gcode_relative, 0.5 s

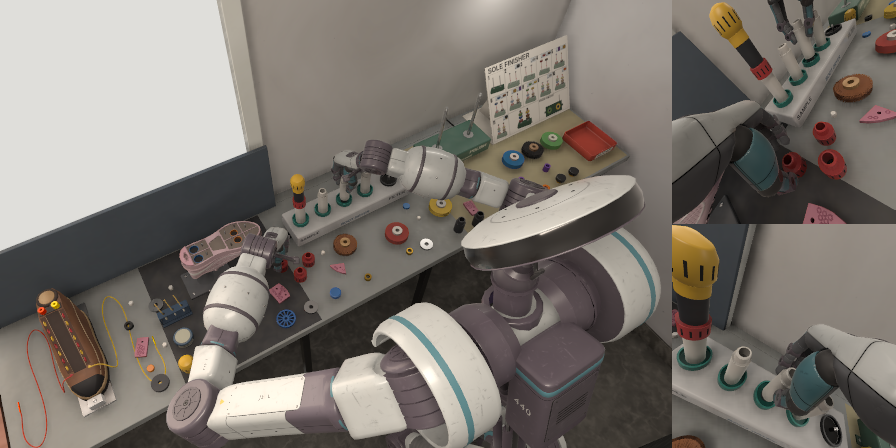R 787 -99 147, 1 2 -100, 100 0 1, 23, tips 21 34 153, 34 78 155, 8 77 154. L 688 200 62, 1 0 -100, -82 57 -1, 51, tips 22 -22 153, 34 -94 155, 9 -94 154. Base. Camera -110 476 1403, 50 -30 -81, -51 -86 1

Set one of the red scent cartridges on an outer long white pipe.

T1 G91 G1 X0.2 Y-0.3 Z-17.2 A0.2 B-0.4 C0.0 S8.0
T2 G91 G1 X0.1 Y-0.2 Z-33.4 A0.0 B0.2 C0.0 S51.6
